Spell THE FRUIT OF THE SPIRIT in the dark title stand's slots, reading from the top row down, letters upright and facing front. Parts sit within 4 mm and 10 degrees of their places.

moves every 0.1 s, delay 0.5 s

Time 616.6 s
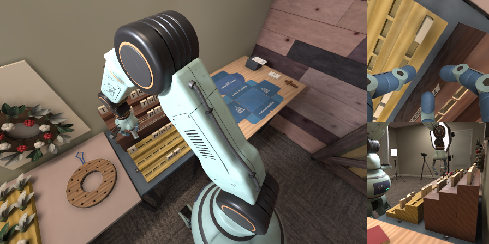C553 R439652340501600500438500578033t500476646i521513646m479512646e491529305

hold
hold
R500509500
R500518500
R500520500
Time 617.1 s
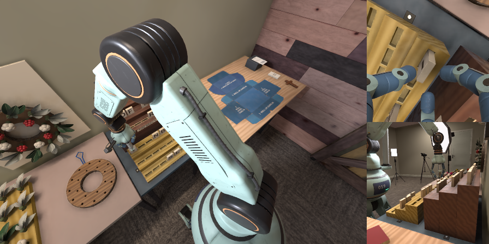C553 R437657332500600500438500578033t500476646i521513646m479512646e488530303

R500517500
R500510500
hold
R500500500
Rt500506500i495497500m505498500
Rt500512500i490494500m510495500
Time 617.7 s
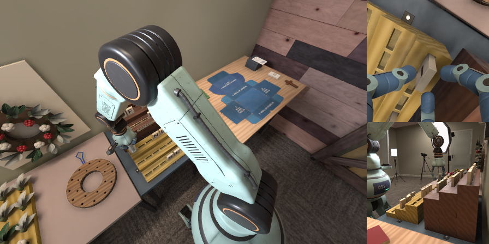C553 R437664332500600500438500578033t500476646i521513646m479512646e484534306

Rt500512500i490494500m510494500
Rt500503498i496497498m504497498
Rt500511494i485491491m515491491
Rt500521486i475485480m525485480
R500499500t500526484i471482477m529483477
R500491500t500526484i475483478m525483478
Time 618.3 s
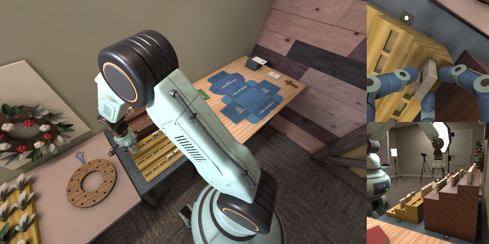C553 R437665332500600500438500578020t500483647i516509647m484510647e484535306

R500482501t500526484
R502474505
R506470513
R511473525
R515479535500500500500
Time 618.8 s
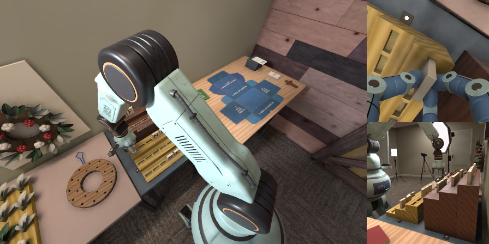C553 R437664332500600500438500578005t500486645i506507642m495507642e485534305

R517483541
R517486542
R516488543
R514492544
R508498541
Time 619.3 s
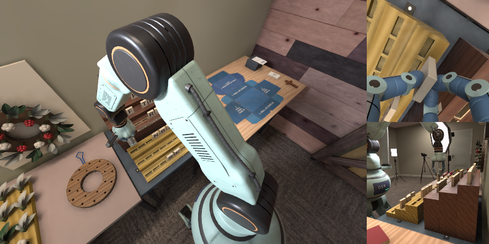C553 R440651341500600500438500578005t500486645i505508642m495508642e493528306

R502503536
R498506527
R496507518
R497505509
hold
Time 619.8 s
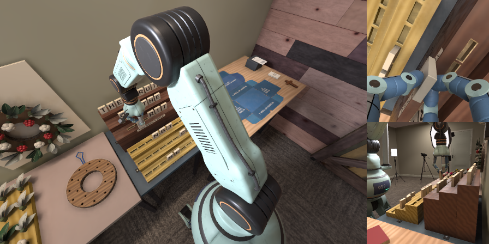C553 R449645364500600499438500578005t500486645i505508642m495508642e497531315

hold
hold
R500501499
R499503499
R500504499
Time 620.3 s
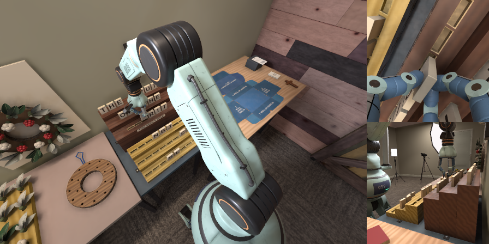C553 R448647375500600499438500578005t500486645i505508642m495508642e495536320

R500505500
R500506500
R500506500
R500506500
R500505500
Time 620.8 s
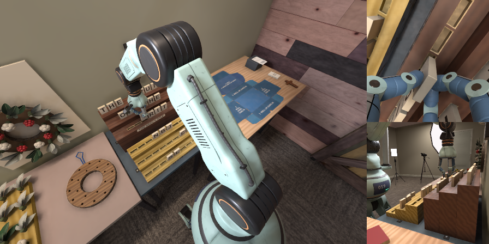C553 R448648374500600500438500578005t500486645i505508642m495508642e495537320

R500505500
R500505500
R500504500
hold
hold
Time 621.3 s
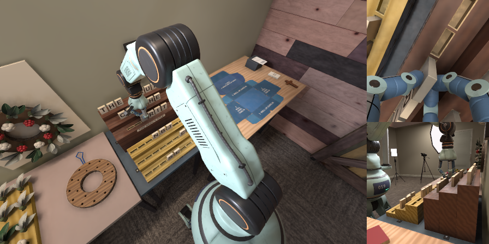C553 R448651374500600500438500578005t500486645i505508642m495508642e494538321

Rt500521488i481485484m519485484
Rt500508496i492494495m508494495
Rt500499500i501500500m499500500
Rt500497500i502501500m498501500
Rt500496500i503502500m497502500
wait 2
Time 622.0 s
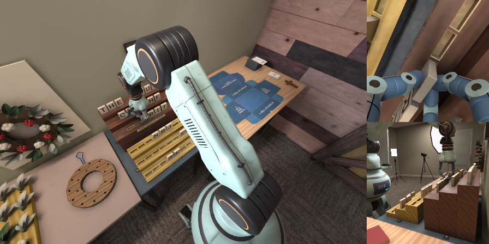C553 R448653374500600500438500578005t500486645i506508642m495508642e494539322

Ri504501501m496501501
R500498500t500495501i509502503m491502503
R499487501t500494501i510502503m490502503
R499475502i509502503m491502503
R507471501
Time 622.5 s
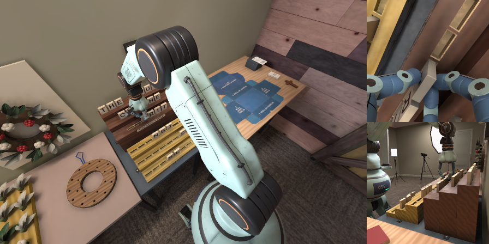C553 R448653374500600500438500578013t500482645i509510643m491510643e494539322

R517473500i503501501m497501501
R530486499
R541502499m498500500
R546511499i501500500m499500500
R546512499
